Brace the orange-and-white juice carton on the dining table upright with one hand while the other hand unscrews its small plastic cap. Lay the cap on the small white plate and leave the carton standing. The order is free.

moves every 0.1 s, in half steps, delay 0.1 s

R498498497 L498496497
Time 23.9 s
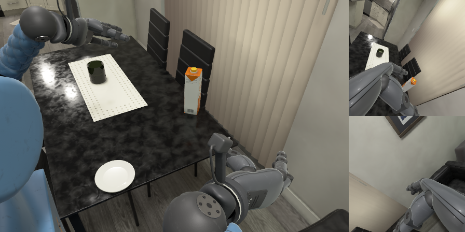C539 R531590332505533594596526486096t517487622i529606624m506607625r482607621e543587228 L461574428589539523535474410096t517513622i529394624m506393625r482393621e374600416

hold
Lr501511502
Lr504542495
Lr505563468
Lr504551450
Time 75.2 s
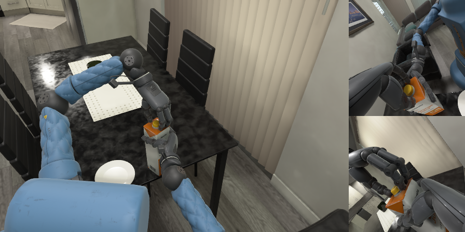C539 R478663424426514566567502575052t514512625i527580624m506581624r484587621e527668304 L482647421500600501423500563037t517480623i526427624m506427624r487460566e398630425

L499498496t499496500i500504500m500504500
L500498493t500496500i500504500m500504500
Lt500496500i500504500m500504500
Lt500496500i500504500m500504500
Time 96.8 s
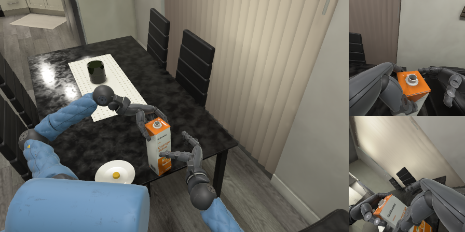C539 R498661406426514566567503574096t517488622i529604624m506606624r482606621e546666286 L482659422545571446423499436058t516491624i527417625m506417624r487459558e375663415

L513464532500492500500
L521472554502488499500r500499499
L527484567502484499500
L529492573502482499500
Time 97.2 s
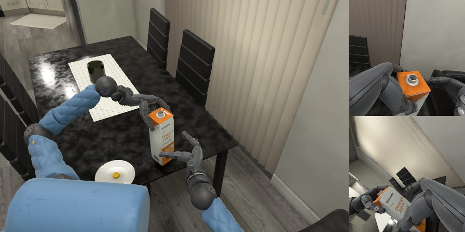C539 R498661406426514566567503574096t517488622i529604624m506606624r482606621e546666286 L487654433549571450429500429058t516491624i527417625m506417624r486458557e380659419

L529496573500482500500
L529496573500480500500
L530496574502480499500
L528496575502482499500
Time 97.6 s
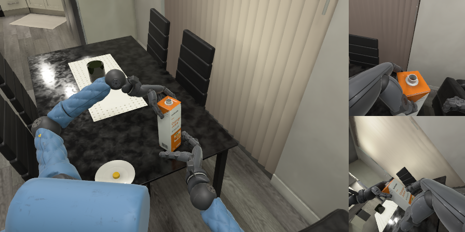C539 R498661406426514566567503574096t517488622i529604624m506606624r482606621e546666286 L494654450556571458440499420058t516491624i527417625m506417624r486458557e387654423

L527494574502482499500
L529494573500482500500
L529494573500480500500
L530496574502480499500
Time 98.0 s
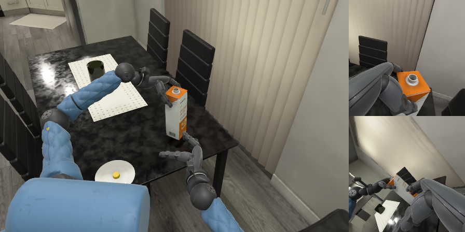C539 R498661406426514566567503574096t517488622i529604624m506606624r482606621e546666286 L500654468561571465451499413058t516491624i527417625m506417624r486458557e395649427

L530494574502482499500
L529494573502482499500
Re500498500 L530494571502482499500t506459490e561482514
L530494571502480499500
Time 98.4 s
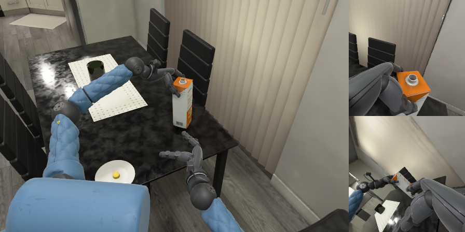C539 R498661406426514566567503574096t517488622i529604624m506606624r482606621e546666286 L507654485565571474463500407058t516491624i527417625m506417624r486458557e406644430

L530496571500480500500
L529492573502482499500
L530494574502482499500
L526502565502484499500
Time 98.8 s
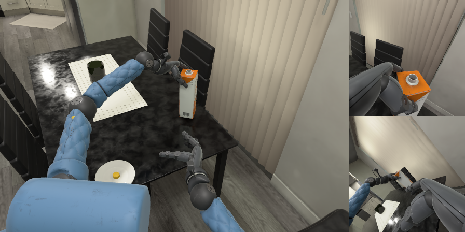C539 R498661406426514566567503574096t517488622i529604624m506606624r482606621e546666286 L514654502568571483476500403058t517492624i527417625m506417624r486458557e422639431

L519514545500486500500
L511520526
L503518508
L499510498503498500500
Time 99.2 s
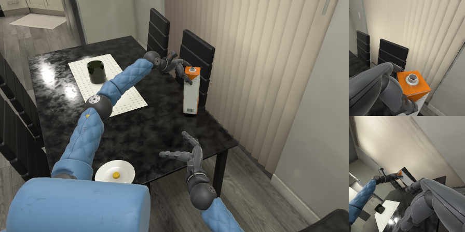C539 R498661406426514566567503574096t517488622i529604624m506606624r482606621e546666286 L517659510569571487482499402058t517492624i527417625m506417624r486458557e432640431

L497502495
hold
hold
hold
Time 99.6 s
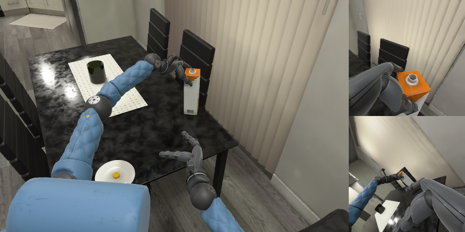C539 R498661406426514566567503574096t517488622i529604624m506606624r482606621e546666286 L517660510569572488482500402058t517492624i527417625m506417624r486458557e431640431

hold
L498494494
L497492492
hold
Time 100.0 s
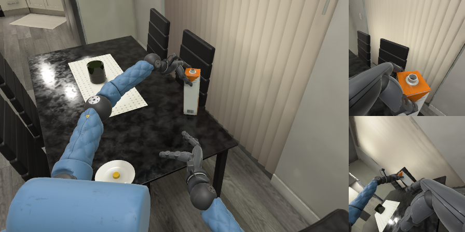C539 R498661406426514566567503574096t517488622i529604624m506606624r482606621e546666286 L517660510569571488483500402058t517492624i527417625m506417624r486458557e431640431

hold
hold
L498500494
L498502494
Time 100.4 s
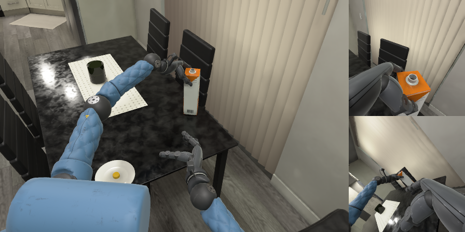C539 R498661406426514566567503574096t517488622i529604624m506606624r482606621e546666286 L517660510569571488483500402058t517492624i527417625m506417624r486458557e430640431

hold
hold
hold
hold
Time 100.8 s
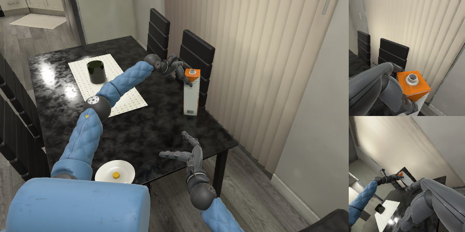C539 R498661406426514566567503574096t517488622i529604624m506606624r482606621e546666286 L517660510569571488483500402058t518492624i527417625m506417624r486458557e430640431

L498498497
L499498496
Lt503458490
hold
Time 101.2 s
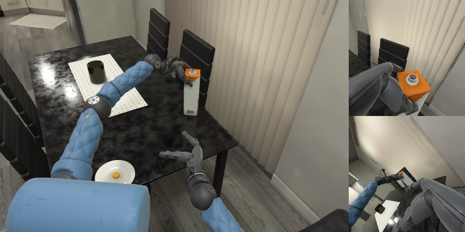C539 R498661406426514566567503574096t517488622i529604624m506606624r482606621e546666286 L517661510569571488483500402058t518492624i527417625m506417624r486458557e430640431

hold
Lt501478498i499511499m500511498
Lt501500500i500501500m500501500
Lt500501500i500499500m500499500
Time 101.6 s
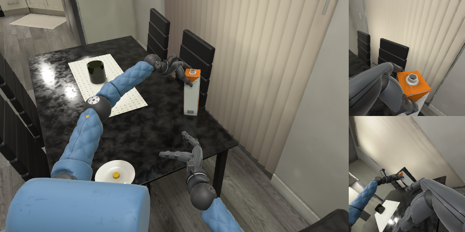C539 R498661406426514566567503574096t517488622i529604624m506606624r482606621e546666286 L517660510569571488483500402061t518494624i527417625m506417624r486458557e430640431

Lt500501500i500498500m500498500
Li500498500m500498500
Lt499500500i500498500m500498500
Lt499505500i501492500m500492500r500501504
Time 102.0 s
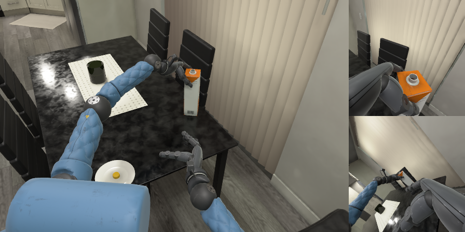C539 R498661406426514566567503574096t517488622i529604624m506606624r482606621e546666286 L517661510569571488483500402066t518497624i527414625m506414624r486458557e430640431

Lt499510499i501488500m500487500r500501505
Lt499515498i501485500m500484500r500501505
Lm500487500r500501505
Lt500506499i501495499m500493500r500501505
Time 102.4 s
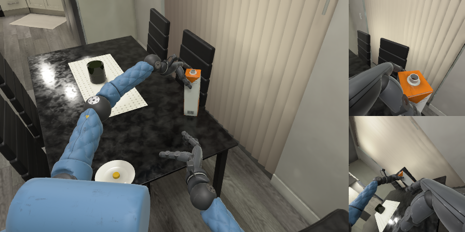C539 R498661406426514566567503574096t517488622i529604624m506606624r482606621e546666286 L517661510569571488483500402096t517511622i529397625m506397625r487459563e430640431

Lm500498500
Lt500499501
hold
hold
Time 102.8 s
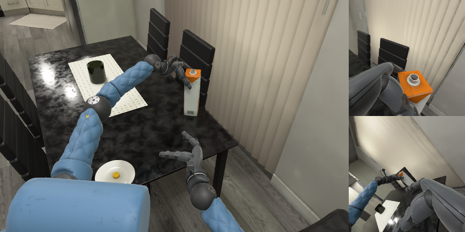C539 R498661406426514566567503574096t517488622i529604624m506606624r482606621e546666286 L517661510569571488483500402096t517512622i529399625m506395625r487460566e430640431

hold
hold
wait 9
L495492496
L488486496
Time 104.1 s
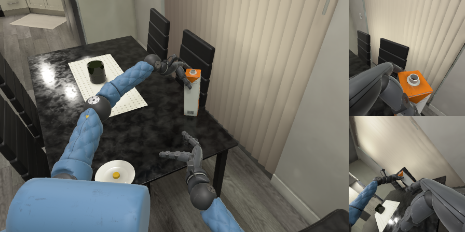C539 R498661406426514566567503574096t517488622i529604624m506606624r482606621e546666286 L517661510569571488482500402096t517511622i529399625m506395625r487460566e430640431

L479478498
L471468501
L462456502
L451446503
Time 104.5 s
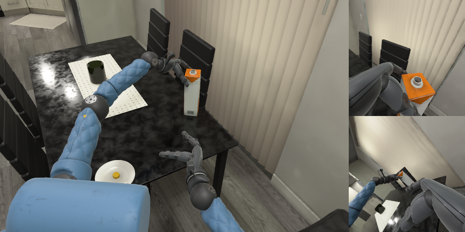C539 R498661406426514566567503574096t517488622i529604624m506606624r482606621e546666286 L513656511569571488483500402096t517511622i529399625m506395625r487460566e427638431

L446444503
L449448504
L461456503
L473468499
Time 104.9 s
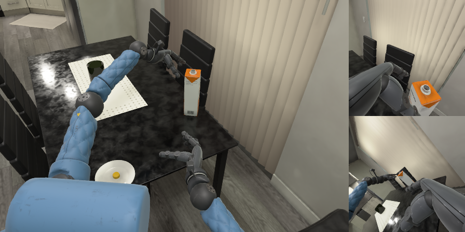C539 R498661406426514566567503574096t517488622i529604624m506606624r482606621e546666286 L502645513569571488483500402096t517511622i529399625m506395625r487460566e424635430

L485480496
hold
L498496497
hold
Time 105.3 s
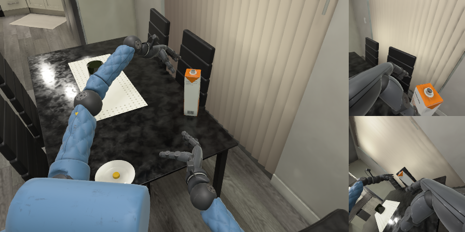C539 R498661406426514566567503574096t517488622i529604624m506606624r482606621e546666286 L499642513569571488483500402096t517511622i529399625m506395625r487460566e424634430

hold
L498496494
hold
hold
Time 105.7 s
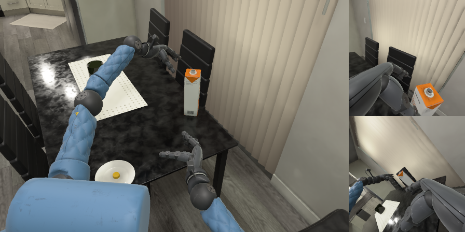C539 R498661406426514566567503574096t517488622i529604624m506606624r482606621e546666286 L499642513569571488483500402096t517511622i529399625m506395625r487460566e424634430

hold
hold
hold
hold
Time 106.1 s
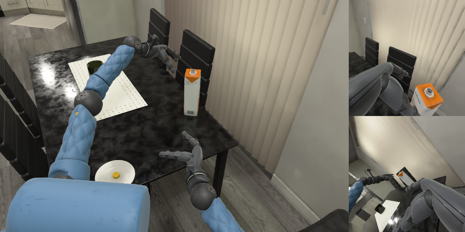C539 R498661406426514566567503574096t517488622i529604624m506606624r482606621e546666286 L499642513569571488483500402096t517511622i529399625m506395625r487460566e424634430

done
